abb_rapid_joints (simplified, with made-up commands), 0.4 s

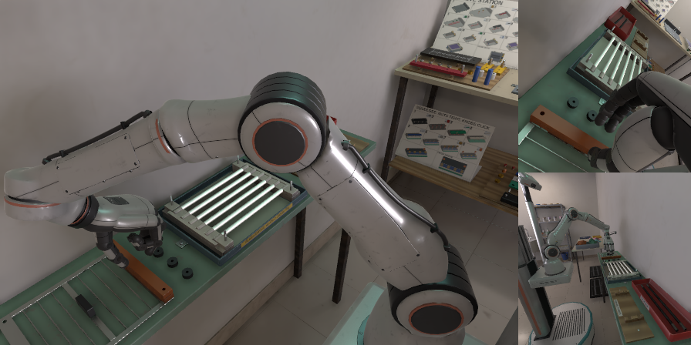R joints -31 34 83 -63 104 98, 602 187 930, -1 0 -100, -3 -100 0, 36, tips 21 38 177, 34 95 178, 9 95 178, -14 57 94, -30 55 85. Torso joints 477. Base. Camera 2 470 1570, 53 -62 -58, -77 -64 -2
MoveAbsJ [-31.3,33.6,82.8,-62.9,104.5,98.2], v10, fine, tool0;
g_MoveTo 35.9;
Set_thumb [21.1,37.8,176.9];
Set_index [33.6,95.1,177.9];
Set_middle [8.9,94.9,178.0];
Set_ring [-13.8,57.4,94.0];
Set_little [-30.5,55.4,84.9];
Set_torso [476.8];
Set_base [0.0,0.0,0.0];

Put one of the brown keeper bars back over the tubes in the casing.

MoveAbsJ [-31.2,35.1,83.7,-61.7,101.7,100.6], v60, fine, tool0;
g_MoveTo 35.3;
Set_thumb [21.0,37.9,176.9];
Set_index [33.7,95.3,177.9];
Set_ring [-13.9,57.6,94.0];
Set_little [-30.2,55.4,85.0];
Set_base [0.0,-0.1,0.0];
